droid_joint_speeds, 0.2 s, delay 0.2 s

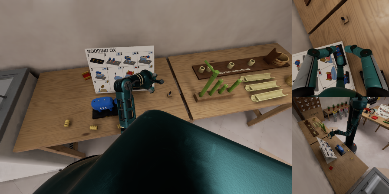R joints 56 18 110 -52 -75 -136, 230 -479 168, -14 -52 -85, 32 78 -53, 27, tips 0 -22 152, 19 11 153, -19 11 153. Torso joints 667. Base. Head -64 58. Camera 60 -62 747, 23 -47 -85, -90 -44 0

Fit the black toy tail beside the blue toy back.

[0.62, 0.45, -0.79, 0.80, -0.03, -0.41, 0.81, 0.000, 0.000, 0.000, 0.000, 0.000, 0.000, 0.000, 0.000, 0.000, 0.000, 0.000, 0.000, 0.00, 0.00, 0.00]
